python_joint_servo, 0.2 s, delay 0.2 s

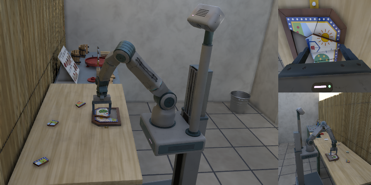R joints -5 38 -48 122 47 41 16, 406 -232 47, 0 2 -100, 100 -3 0, 95. Torso joints 528. Base. Camera 607 1358 895, -25 -88 -40, -97 25 6
arm.servo_j([-0.088, 0.667, -0.845, 2.134, 0.812, 0.712, 0.283])
arm.gripper.move(0.095)
torso.move(0.528)
base.move(0.000, 0.000, 0.000)

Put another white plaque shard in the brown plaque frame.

arm.servo_j([-0.088, 0.687, -0.847, 2.134, 0.843, 0.710, 0.258])
arm.gripper.move(0.082)
torso.move(0.527)
